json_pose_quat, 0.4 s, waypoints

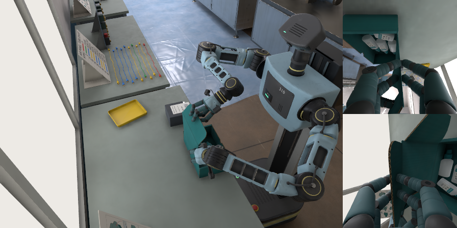R 499 -32 1037, 82 1 -57, -57 0 -82, 0, tips 19 -12 128, 19 0 123, -19 0 123, -19 -12 129. L 527 100 954, 3 -69 -72, 100 0 4, 0, tips 18 11 128, 19 -5 126, -19 -9 128, -19 10 128. Base. Camera 775 723 1820, -16 -71 -68, -96 28 -6
{"right": {"position": [0.499, -0.032, 1.037], "rotation": [0.329, -0.628, 0.626, -0.326], "gripper": 0.000, "thumb": [0.019, -0.012, 0.128], "index": [0.019, 0.000, 0.123], "middle": [-0.019, 0.000, 0.123], "ring": [-0.019, -0.012, 0.129]}, "left": {"position": [0.527, 0.100, 0.954], "rotation": [0.279, 0.660, 0.651, -0.250], "gripper": 0.000, "thumb": [0.018, 0.011, 0.128], "index": [0.019, -0.005, 0.126], "middle": [-0.019, -0.009, 0.128], "ring": [-0.019, 0.010, 0.128]}, "base": [0.000, 0.000, 0.000]}

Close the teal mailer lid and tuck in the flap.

{"right": {"position": [0.500, -0.030, 1.035], "rotation": [0.327, -0.631, 0.624, -0.325], "thumb": [0.019, 0.013, 0.111], "index": [0.019, -0.019, 0.113], "middle": [-0.019, -0.020, 0.112], "ring": [-0.019, 0.029, 0.092]}, "left": {"position": [0.527, 0.098, 0.954], "rotation": [0.279, 0.661, 0.651, -0.250], "gripper": 0.006, "thumb": [0.018, 0.011, 0.131], "index": [0.019, -0.010, 0.131], "middle": [-0.019, -0.018, 0.131], "ring": [-0.019, 0.019, 0.131]}}
